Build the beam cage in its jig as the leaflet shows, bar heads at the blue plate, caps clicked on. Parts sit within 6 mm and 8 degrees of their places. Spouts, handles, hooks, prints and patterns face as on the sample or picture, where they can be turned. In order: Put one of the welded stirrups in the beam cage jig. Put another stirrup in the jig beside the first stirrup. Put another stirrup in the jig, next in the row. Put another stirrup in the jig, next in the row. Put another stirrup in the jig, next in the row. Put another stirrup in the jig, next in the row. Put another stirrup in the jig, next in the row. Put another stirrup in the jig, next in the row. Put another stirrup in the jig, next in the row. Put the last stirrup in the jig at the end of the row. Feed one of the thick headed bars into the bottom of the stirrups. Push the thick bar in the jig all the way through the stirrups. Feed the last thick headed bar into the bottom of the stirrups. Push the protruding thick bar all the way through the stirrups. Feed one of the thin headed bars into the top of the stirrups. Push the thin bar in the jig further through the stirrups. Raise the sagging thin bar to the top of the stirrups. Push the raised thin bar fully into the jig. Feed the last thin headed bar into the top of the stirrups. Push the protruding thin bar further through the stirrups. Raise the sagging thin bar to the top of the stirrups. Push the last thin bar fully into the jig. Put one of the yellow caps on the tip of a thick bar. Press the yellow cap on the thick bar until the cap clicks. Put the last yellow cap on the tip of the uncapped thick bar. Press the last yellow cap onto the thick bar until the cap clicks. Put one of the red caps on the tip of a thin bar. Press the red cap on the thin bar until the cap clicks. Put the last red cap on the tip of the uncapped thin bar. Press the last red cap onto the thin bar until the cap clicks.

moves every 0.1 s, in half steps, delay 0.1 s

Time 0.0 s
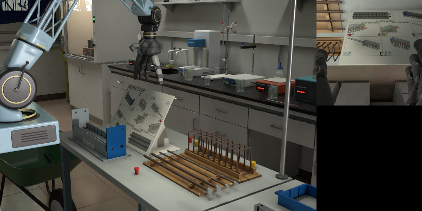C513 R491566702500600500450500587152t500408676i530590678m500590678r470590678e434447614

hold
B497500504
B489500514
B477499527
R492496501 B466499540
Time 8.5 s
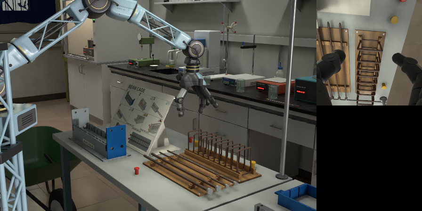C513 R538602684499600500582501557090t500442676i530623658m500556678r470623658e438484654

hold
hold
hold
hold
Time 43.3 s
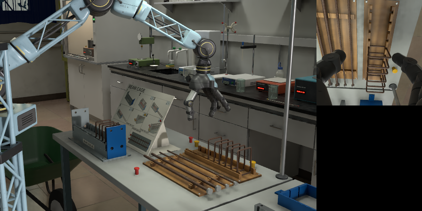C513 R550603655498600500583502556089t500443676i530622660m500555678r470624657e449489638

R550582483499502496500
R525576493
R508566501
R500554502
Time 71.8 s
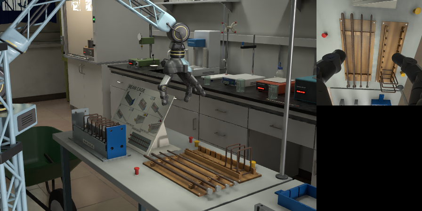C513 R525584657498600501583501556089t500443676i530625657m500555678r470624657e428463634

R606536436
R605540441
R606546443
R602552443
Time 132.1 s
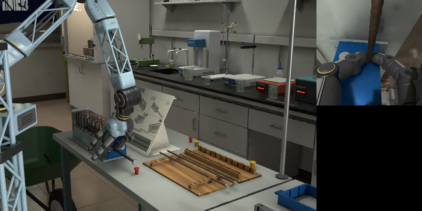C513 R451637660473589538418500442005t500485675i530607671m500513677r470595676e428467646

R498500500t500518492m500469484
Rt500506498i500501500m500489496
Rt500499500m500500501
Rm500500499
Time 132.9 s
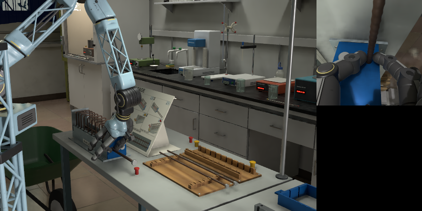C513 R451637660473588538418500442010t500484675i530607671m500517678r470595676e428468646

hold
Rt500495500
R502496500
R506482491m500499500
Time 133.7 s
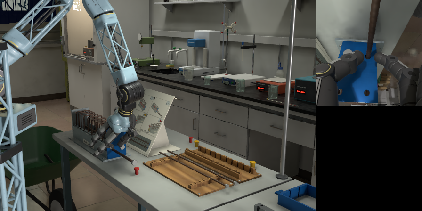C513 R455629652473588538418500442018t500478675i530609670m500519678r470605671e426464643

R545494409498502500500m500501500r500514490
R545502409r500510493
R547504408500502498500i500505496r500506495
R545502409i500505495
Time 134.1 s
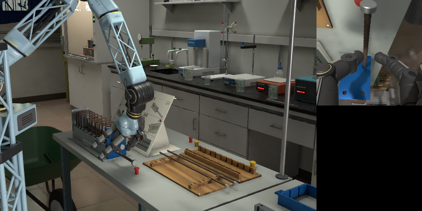C513 R465628633474589538418500443019t500478676i530619662m500520678r470623659e431465635

R542504407i500505495r500502498
R541516413498502500500i500505496r500505496
R538530426i500503497
R518542464i500505496r500503497
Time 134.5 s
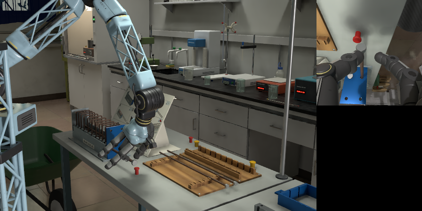C513 R475631612474589538417500444019t500478676i530623659m500520678r470624658e441473625

R498544500i500502498
R481528528t500499500
R473508539
R468498550
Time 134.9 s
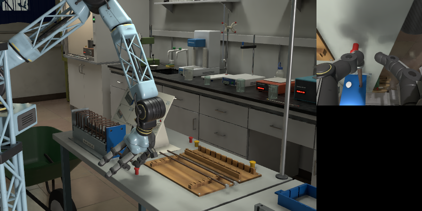C513 R473638615474589538417500444020t500477676i530625657m500520678r470625657e443476626

R464498561
R463500566
R461500564
R461498564
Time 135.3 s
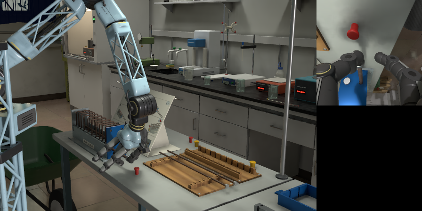C513 R466638627475589537417500444020t500477676i530625657m500520678r470625657e440473631

R461500566
R465500563
R464498559
R469498552
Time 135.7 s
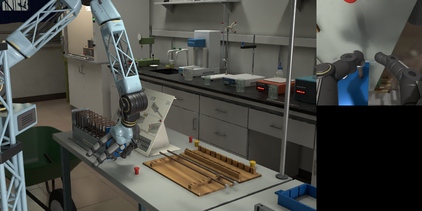C513 R457637642475589537417500444020t500477676i530625657m500520678r470625657e433469639

R473500543
R480500534
R484500523
R492500512t500501500
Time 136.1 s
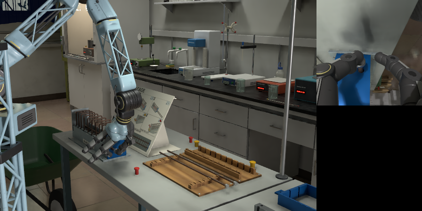C513 R452638650475589537417500444020t500477676i530625657m500520678r470625657e430468642

R497500505
hold
hold
hold
R494500509
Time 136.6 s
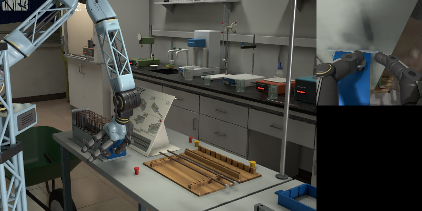C513 R452638650475589538417500444019t500478676i530625657m500520678r470625657e430468642

R485500519t500500501
R482498524t500499501
R483498521
R487500517t500499500
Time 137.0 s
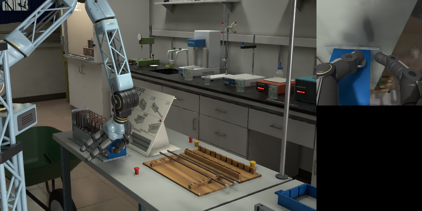C513 R449637654475589537417500444020t500478676i530625657m500520678r470625657e428467644

R490500512
R495500507
hold
hold
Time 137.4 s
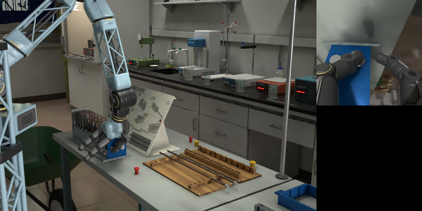C513 R448637656475589538417500445020t500477676i530625657m500520678r470625657e428467644

hold
R508496486t500501500m500499500
R523490469t500504499i500498502m500494498r500498502
R545484453t500509497i500493506m500488496r500493506
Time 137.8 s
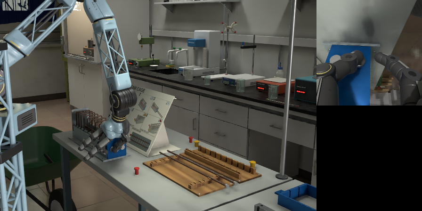C513 R448637655475589537417500444020t500477676i530625657m500520678r470625657e428467644

R562482446t500513495m500482493r500493506
R578480447t500500501i500502498m500502501r500502498
R587480452498500498500t500496502m500508504
R592480455
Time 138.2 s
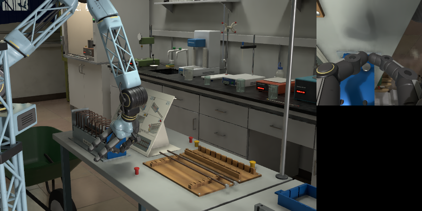C513 R461633645475589538417500444000t500486673i530619661m500508674r470620661e431468640

R592480459t500496501m500505502r500502498
R595480463500502498500
R595480465
R594480467498500498500
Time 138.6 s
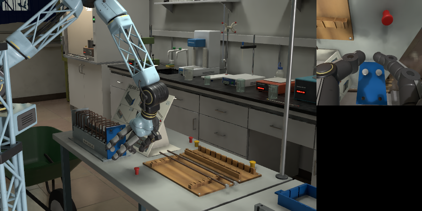C513 R481629635475590537417500445014t500480676i530624657m500518678r470624657e436472637

R594480467
R594478467
R594480467500500498500
R595482465499500496500
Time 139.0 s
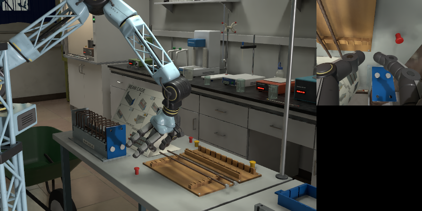C513 R504624627475590535417499444015t500480676i530624657m500518678r470624657e445481633

R595486465
R595492463
R591504465500502498500
R580526469
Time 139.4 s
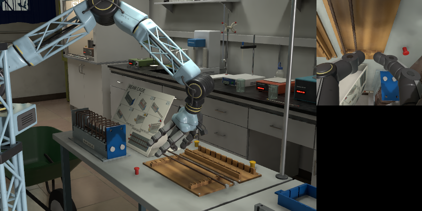C513 R525621619476591535417499444015t500480676i530624657m500518678r470624657e454493627

R565546476
R538550485499500496500
R513544494
R500524500500502498500
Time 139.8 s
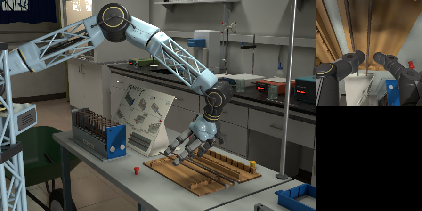C513 R537630615477591534417500444015t500480676i530624657m500518678r470624657e461505623

hold
hold
hold
R498500502
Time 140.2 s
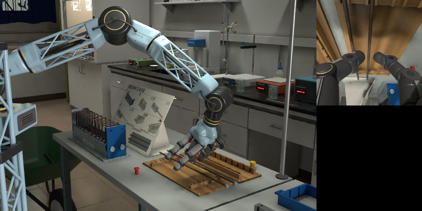C513 R537632615477591534417500445015t500480676i530624657m500518678r470624657e461505623

hold
hold
R498500502
hold
hold
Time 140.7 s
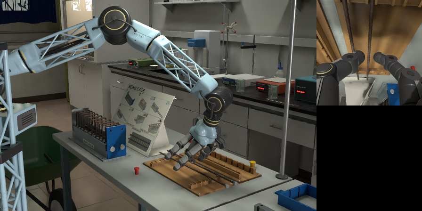C513 R537632615477591534417500445015t500480676i530624657m500518678r470624657e461505623

hold
R500516500
R500532500
R500538500498500498500
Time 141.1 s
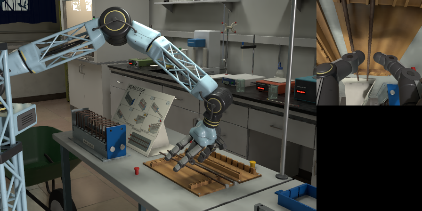C513 R537635615477591534417500445015t500480676i530624657m500518678r470624657e461506623

R500534498
R498530500
R500528500
R500516500
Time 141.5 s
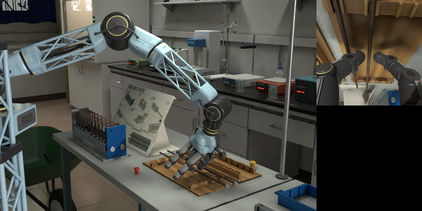C513 R537642615478592533417500445015t500480676i530624657m500518678r470624657e463510623

hold
hold
hold
R500500500
hold
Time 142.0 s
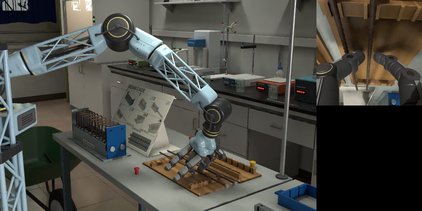C513 R537644615478592533417500445015t500480676i530624657m500518678r470624657e463512623

hold
R500498498
hold
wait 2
Rt500503500m500496500
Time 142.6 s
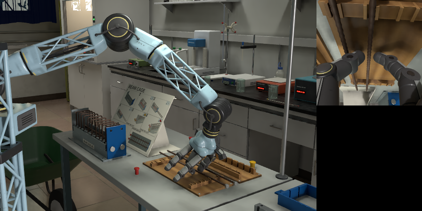C513 R537643615478592533417500445015t500480676i530624657m500518678r470624657e463511623

Rt500505500m500494500
hold
Rt500505500m500494500
Rt500505500m500494500
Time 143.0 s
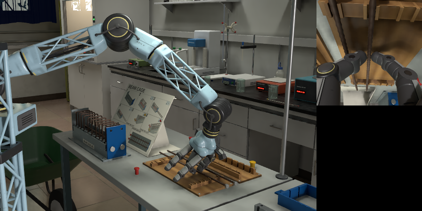C513 R537643615478592533417500445005t500484676i530624657m500513679r470624657e463511623

Rt500501500m500498499
Rt500508496i500497503m500487493r500497503
Rt500515492i500493506m500475486r500494505
Rt500521489m500468481r500493506
Ri500492506m500469483r500492506
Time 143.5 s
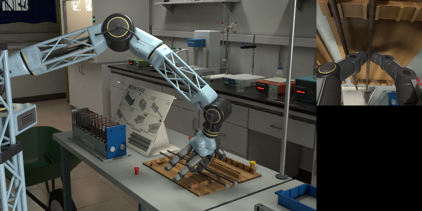C513 R537643615478592533417500445002t500486675i530622659m500511678r470622659e463511623

Ri500492506r500492506
R500496500i500492506r500492506
R500494500i500492505r500492505
R500490500i500492505r500492505
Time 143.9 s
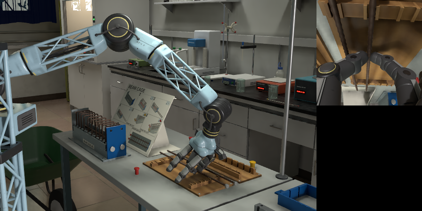C513 R537643615478592533417500445001t500486675i530612667m500510677r470612667e463511623

R498484500i500492505r500492505
R498476500i500492505r500492505
R495468497500500502500i500492504r500492505
R491460494i500495502r500493504
